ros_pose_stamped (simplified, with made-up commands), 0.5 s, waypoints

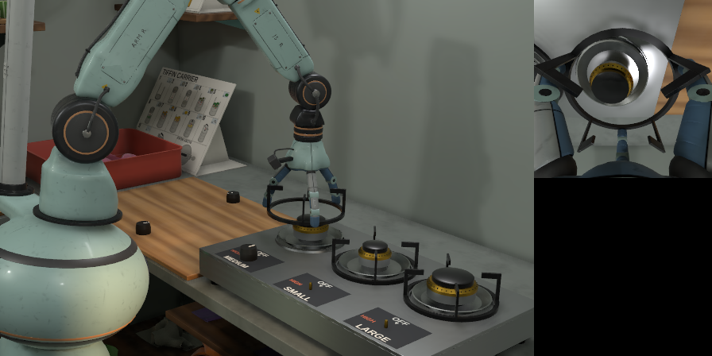R 389 -157 140, -1 1 -100, 48 88 0, 142, tips 0 -88 143, 75 42 144, -76 42 144. Base. Camera -638 -1339 673, 59 75 -29, 79 -61 1
pose: {position: {x: 0.3893, y: -0.1565, z: 0.1400}, orientation: {x: -0.249, y: -0.969, z: -0.003, w: 0.006}}
gripper: {position: 0.1421}
thumb: {thumb_x: 0.0000, thumb_y: -0.0883, thumb_z: 0.1429}
index: {index_x: 0.0751, index_y: 0.0422, index_z: 0.1436}
middle: {middle_x: -0.0755, middle_y: 0.0419, middle_z: 0.1437}
base: {forward: 0.0000, left: 0.0000, turn_left: 0.000}

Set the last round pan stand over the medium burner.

pose: {position: {x: 0.3871, y: -0.1759, z: 0.1078}, orientation: {x: -0.251, y: -0.968, z: 0.001, w: 0.003}}
thumb: {thumb_x: 0.0000, thumb_y: -0.0676, thumb_z: 0.1495}
index: {index_x: 0.0510, index_y: 0.0271, index_z: 0.1505}
middle: {middle_x: -0.0537, middle_y: 0.0277, middle_z: 0.1509}
